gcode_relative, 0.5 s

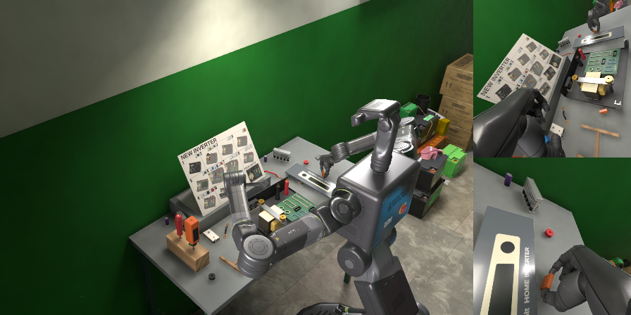R 433 -374 27, 0 0 -100, 86 -51 0, 15, tips 15 26 124, 15 68 125, 6 44 74, -10 40 66, -22 39 60. L 367 299 271, 0 0 -100, -70 71 0, 27, tips 16 -18 107, 16 -76 107, 6 -43 74, -10 -40 66, -21 -39 60. Base. Camera -527 1189 1375, 58 -57 -57, -70 -71 -1

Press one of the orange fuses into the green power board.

T1 G91 G1 X0.0 Y0.0 Z0.0 A0.0 B0.0 C0.0 S0.0
T1 M100 (thumb) 2.1 17.9 -6.0
T1 M100 (index) 2.7 -15.6 -6.0
T1 M100 (middle) 0.1 0.0 -3.7
T1 M100 (ring) 0.0 0.1 -4.1
T1 M100 (little) 0.7 1.2 -3.2
